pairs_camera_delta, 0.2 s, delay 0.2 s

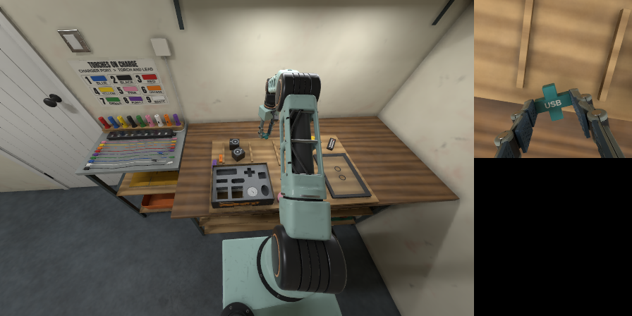R 166 -146 927, 0 62 79, -88 38 -29, 51. Base. Camera 724, 0 -63 -78

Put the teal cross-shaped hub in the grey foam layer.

position x=-20 y=+6 z=-76 rotation rx=-0.6 ry=+2.9 rz=+3.7 grip=-7 | base forward=+0 left=+0 turn_left=+0.0
